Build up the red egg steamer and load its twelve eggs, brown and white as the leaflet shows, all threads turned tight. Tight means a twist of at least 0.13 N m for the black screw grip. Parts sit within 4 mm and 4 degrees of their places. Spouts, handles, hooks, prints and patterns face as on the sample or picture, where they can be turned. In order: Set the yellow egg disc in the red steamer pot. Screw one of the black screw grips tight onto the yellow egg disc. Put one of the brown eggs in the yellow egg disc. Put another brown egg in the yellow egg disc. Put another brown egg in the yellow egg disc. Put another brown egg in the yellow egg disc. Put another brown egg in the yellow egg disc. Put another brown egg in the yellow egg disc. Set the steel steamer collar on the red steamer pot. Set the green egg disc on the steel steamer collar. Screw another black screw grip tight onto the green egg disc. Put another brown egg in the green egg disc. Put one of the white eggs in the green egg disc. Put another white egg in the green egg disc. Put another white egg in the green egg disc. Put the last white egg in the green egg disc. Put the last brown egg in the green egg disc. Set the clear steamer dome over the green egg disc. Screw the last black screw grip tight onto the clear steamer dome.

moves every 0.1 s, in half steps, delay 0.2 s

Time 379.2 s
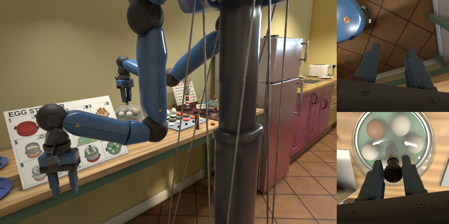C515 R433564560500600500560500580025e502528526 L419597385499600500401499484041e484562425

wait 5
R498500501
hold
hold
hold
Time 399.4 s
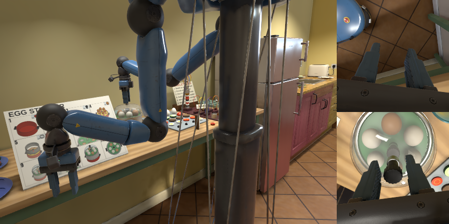C515 R433565560500600499503501600041e502528526 L419597385499600500401499484041e484562425

R509446508510498520500
R520440514518496532500
R539462527517492525500
R555490542513488512500
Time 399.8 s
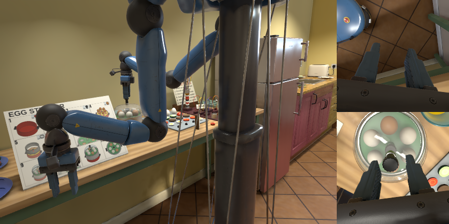C515 R433558561493600503503497600041e504530525 L419597385499600500401499484041e484562425

R569512557511484504500
R578524565509480498500
R583526568508480493500
R583526568509480492500
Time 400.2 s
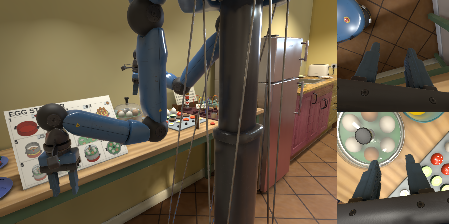C515 R447555571479597513493485599041e515539526 L419597385499600500401499484041e484562425

R582526563508480491500
R578524559504482489500
R559516546501486492500
R536512529500492494500
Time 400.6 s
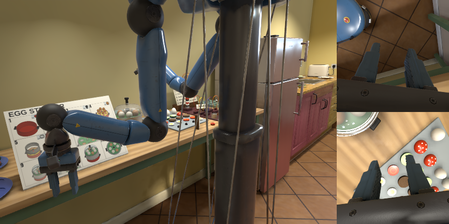C515 R466560586483597515476481595041e525544530 L419597385499600500401499484041e484562425

R516506512
hold
hold
R500500500
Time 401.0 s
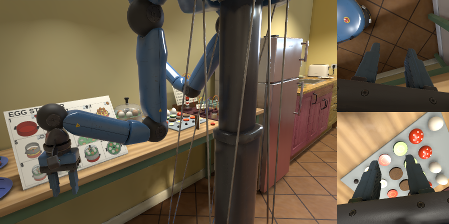C515 R473563591485598515471482594041e529545532 L419597385499600500401499484041e484562425

hold
hold
hold
hold
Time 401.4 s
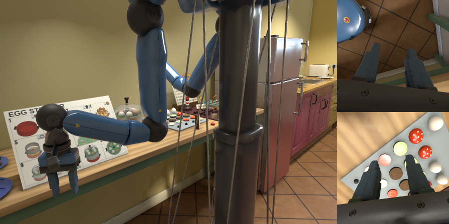C515 R473563591486598515471481594041e529545532 L419597385499600500401499484041e484562425

hold
hold
hold
hold
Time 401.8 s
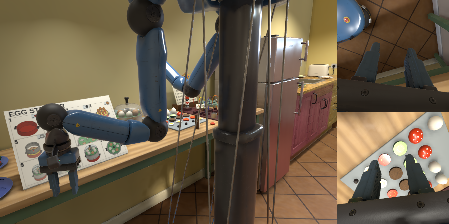C515 R473563591486598515471481594041e529545532 L419597385499600500401499484041e484562425

hold
hold
hold
hold
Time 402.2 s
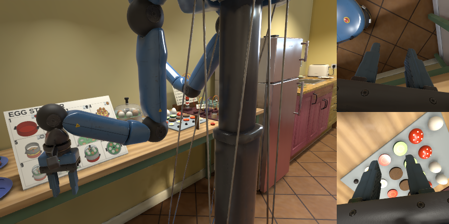C515 R473563591486598515471481594041e529545532 L419597385499600500401499484041e484562425

done
